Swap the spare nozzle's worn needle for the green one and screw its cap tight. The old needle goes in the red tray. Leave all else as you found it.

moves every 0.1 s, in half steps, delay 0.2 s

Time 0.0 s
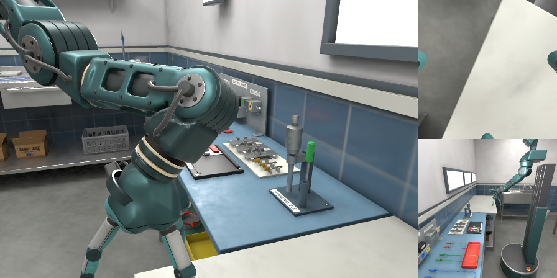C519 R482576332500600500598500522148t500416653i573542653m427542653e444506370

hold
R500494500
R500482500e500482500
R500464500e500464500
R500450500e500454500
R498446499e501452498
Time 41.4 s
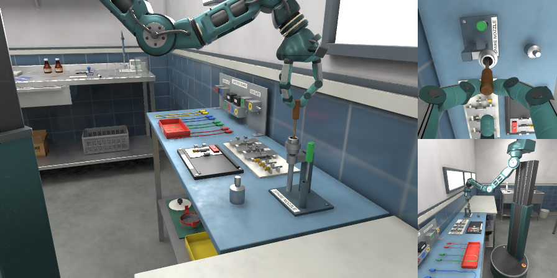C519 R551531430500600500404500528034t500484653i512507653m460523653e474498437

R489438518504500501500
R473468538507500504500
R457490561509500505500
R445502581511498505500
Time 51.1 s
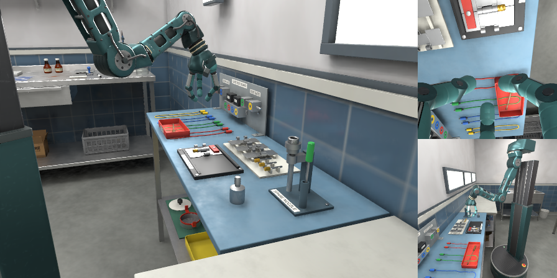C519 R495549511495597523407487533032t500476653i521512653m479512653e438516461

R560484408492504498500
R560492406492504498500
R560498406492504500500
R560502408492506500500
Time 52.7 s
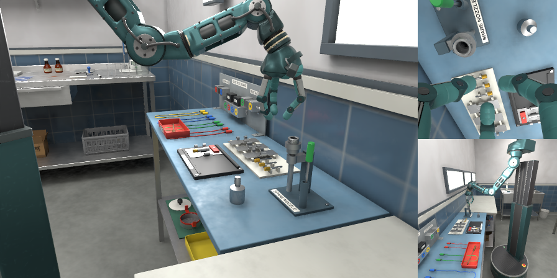C519 R544546434498600506411496546032t500476653i521512653m479512653e464506440

R550510420495504497500
R542520437495502497500
R525536461
R511548482
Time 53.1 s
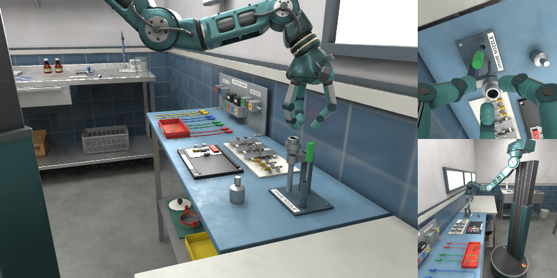C519 R555548417499600502413498549032t500476653i521512653m479512653e474497432

R501548498498502499500
R499532502
R501516502
R500506500
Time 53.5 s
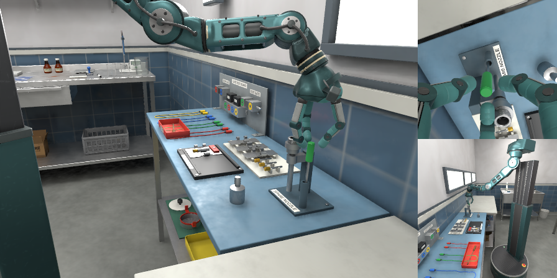C519 R557557413499600500413499550032t500476653i521512653m479512653e477494430

hold
hold
R499500502t500505500i495497500m504497500
hold
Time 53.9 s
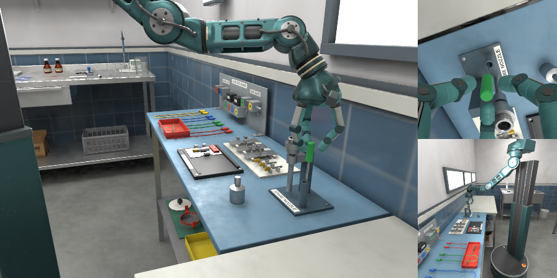C519 R557558413500600500413500550032t500476653i521512653m479512653e477494430

Rt500505500i495497500m505497500
Rt500505500i495497500m505497500
Rt500505500i495497500m505497500
Rt500505500i495497500m505497500
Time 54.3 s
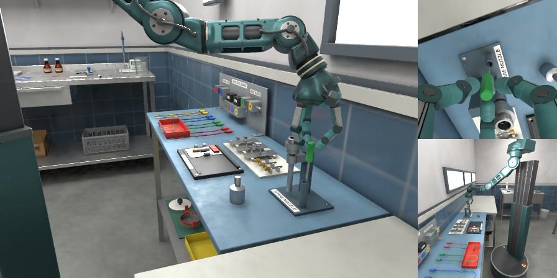C519 R557558413500600500413500550021t500481653i516509653m483510653e477494430

Rt500505500i495497500m505497500
Rt500503498i495497497m505497497
Rt500511494i485491490m515492491
Rt500518489i476486482m523487483
R500494500t500521488i474485481m526485481
R500484500t500520488
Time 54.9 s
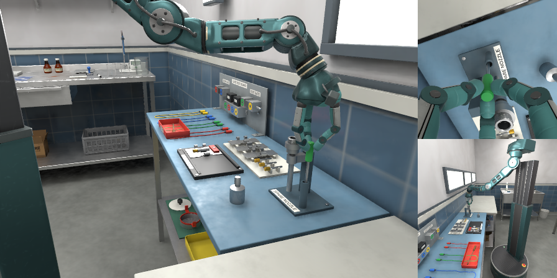C519 R557558413500600500413500550010t500487652i511506652m488507652e477494430

R500464500
R500440500
R500414500
R500396500
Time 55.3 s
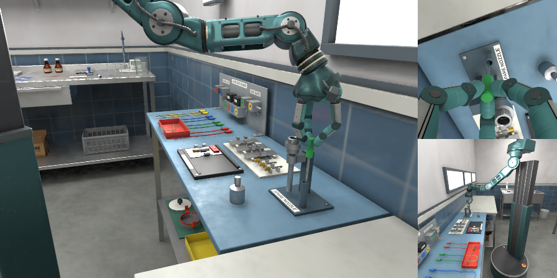C519 R557555413500600500413500550009t500487652i510506652m488507652e477494430

R500386500
R500384500
R496396507
R492416521
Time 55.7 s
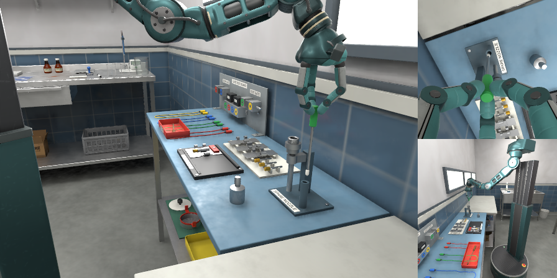C519 R557535413500600500413500550009t500487652i510506652m488507652e478492430

R483444539
R476472560500500500500
R473494563
R479500548
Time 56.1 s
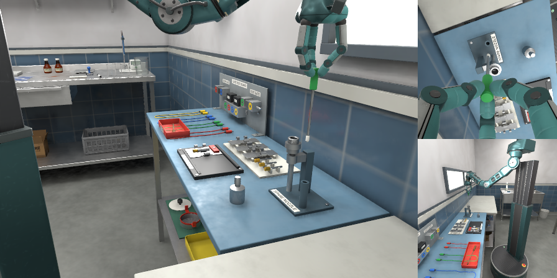C519 R556517417500600500413500550009t500487652i510506652m488507652e482488432

R488500528
hold
hold
R501500498
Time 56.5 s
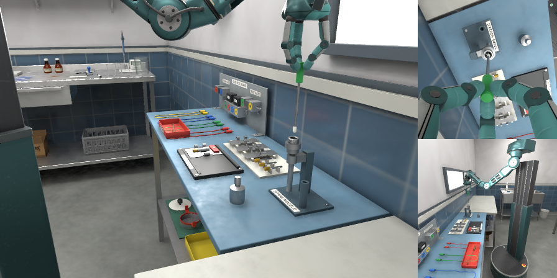C519 R551516427501600500413501550009t500487652i510506652m488507652e479492437

hold
R498504499
R498512499503500497500
R499524498505500495500
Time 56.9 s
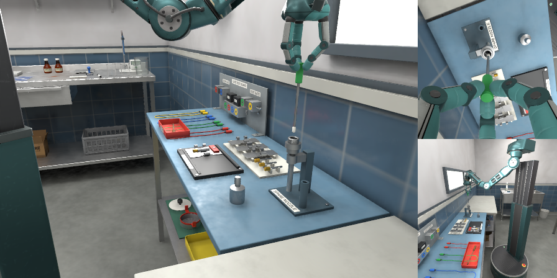C519 R552516427500600500413500550009t500487652i510506652m488507652e479492437

R499538498
R499550498
R500558500
R499570502
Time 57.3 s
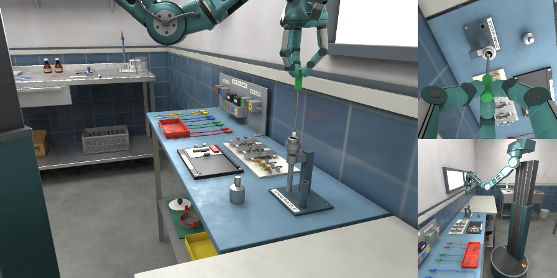C519 R551522427502600502413501550009t500487652i510506652m488507652e476496436

R499582502
R498590501
R498586499
R500572500
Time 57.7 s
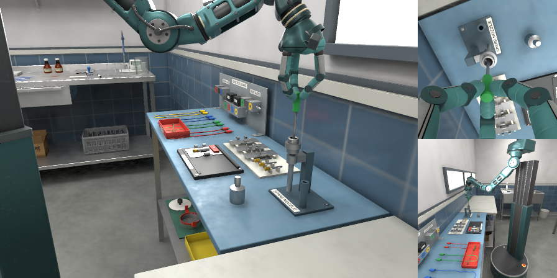C519 R551535427502600502413501550009t500487652i510506652m488507652e472499437

R500558500
R500542500
R500530500
R500520500
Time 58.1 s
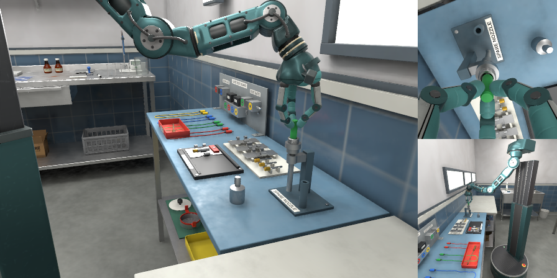C519 R551551427502600502413501550009t500487652i510506652m488507652e469502437

R500510500
hold
hold
R500500500500498500500t500511494i486492491m515491491
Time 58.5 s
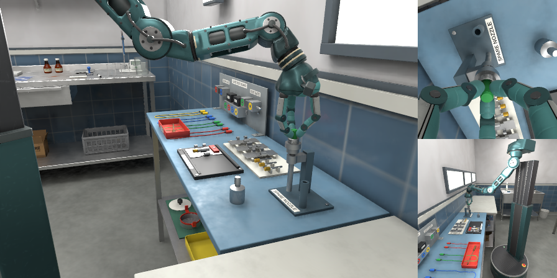C519 R551555427502600502413501550009t500487652i510506652m488507652e469502437

Rt500501499i498499499m502499499
Rt500499500i501500500m499500500
R498498499t500499500i501501500m499501500
R499490502500502500500t500499500i501501500m499501500
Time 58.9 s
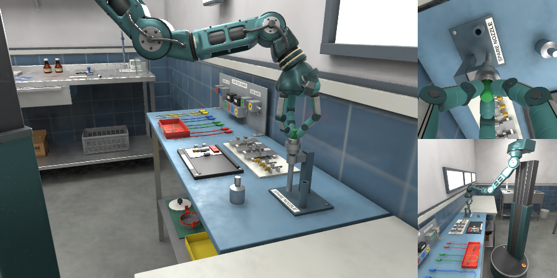C519 R551555427502600502413501549012t500486652i511507652m487507652e469502437

R499478502t500498500i502501500m498501500
R496458501t500492500i508504500m494504500
R485446496501498502500t500487500i512507500m489506500
R460458493506498510500t500484500i515509500m486508500
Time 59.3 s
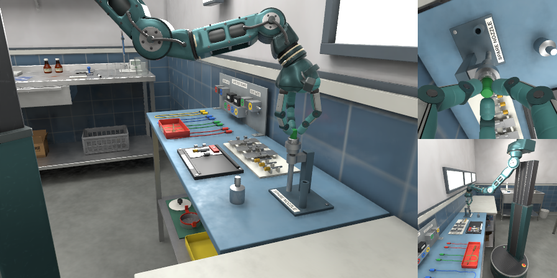C519 R551551427502600502413501550019t500482652i515509653m484509653e469502437

R435480489508498517500m490506500
R413496485508498523500
R401504484510498525500
R402526486510498525500
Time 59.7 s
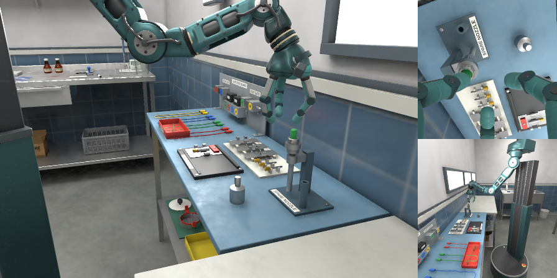C519 R541545426495600506413493549049t500467652i528516653m472516653e466504435

R412550487508498523500
R439578490506498516500
R464596495504500509500
R484598498
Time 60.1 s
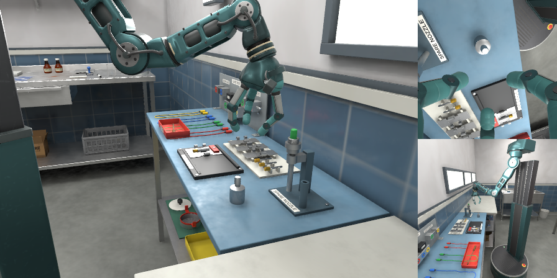C519 R521552423479597512415475546052t500466652i530517653m470517653e457510433

R496586499
R500562500
R500538500
R500516500
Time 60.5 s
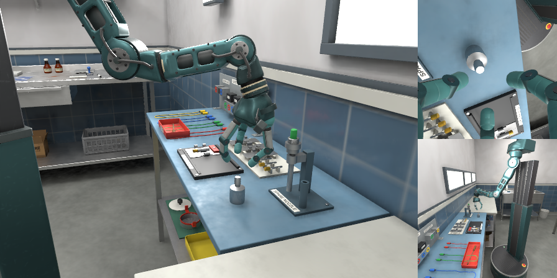C519 R518571423476596513416472546052t500466652i530517653m470517653e452513433

hold
R500500500
hold
R500502500
R500508500
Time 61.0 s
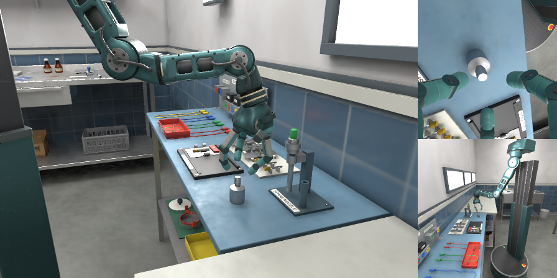C519 R518575422476596513416473546052t500466652i530517653m470517653e452513433

R500520500
R498540501500498500500
R498556501
R498566501
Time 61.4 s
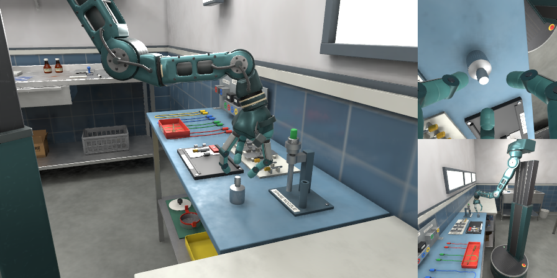C519 R518579422476596513416473546052t500466652i530517653m470517653e452513433

R500562500
R500548500
R500530500
hold
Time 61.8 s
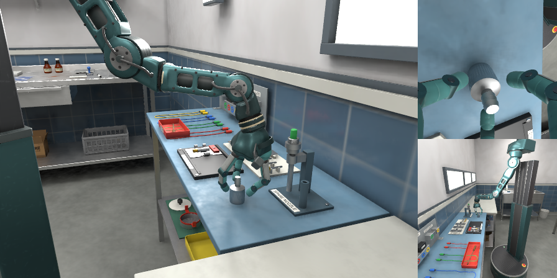C519 R518591423476596513415472546052t500466652i530517653m470517653e455512432

R498504499500500500500
hold
R500500500
Rt500502500i497498500m503498500
Rt500508500i492496500m508496500
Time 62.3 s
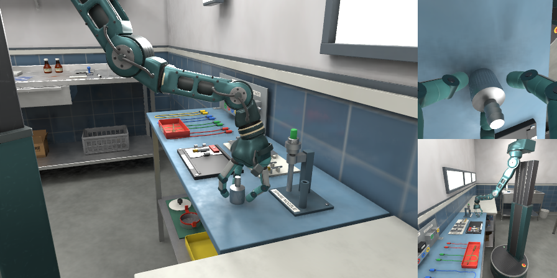C519 R518593423476596513415472546052t500466652i530517653m470517653e455511432

Rt500511500i490494500m510494500
Rt500507498i490494496m510494496
Rt500517493i478487488m522487488
Rt500526486i468482478m532482478
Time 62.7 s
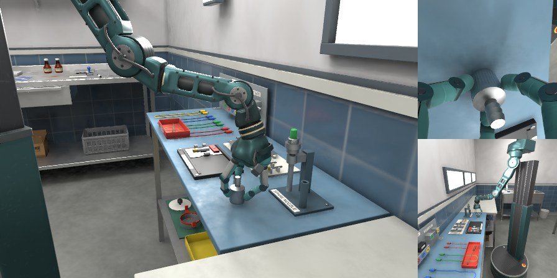C519 R518593423476596513415472546036t500474652i522513653m478513653e455511432

R500498500t500521490i475486485m525485485
R500490500t500519491i476486486m524486486
R502476501
R502454501
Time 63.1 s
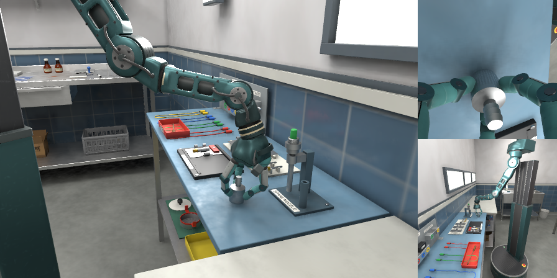C519 R518593423476596513415472546031t500475651i520512651m480512651e455511432

R504434501t500520491
R508414502t500523489i473484483m528484483
R512400503500498500500t500525487i470482480m531482479
R512394501500496500500t500528484i467480476m534480475
